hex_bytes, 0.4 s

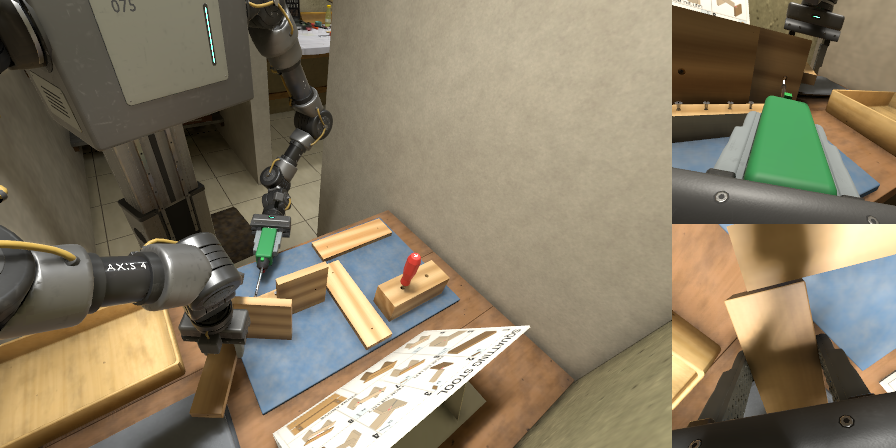R -171 633 290, -1 100 0, 100 1 -1, 55. L -133 640 570, 0 0 -100, -100 0 0, 42. Base. Camera 723, 6 68 73, 100 -9 0

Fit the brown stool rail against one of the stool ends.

84295080D800800800979807803845800800800B52800800800
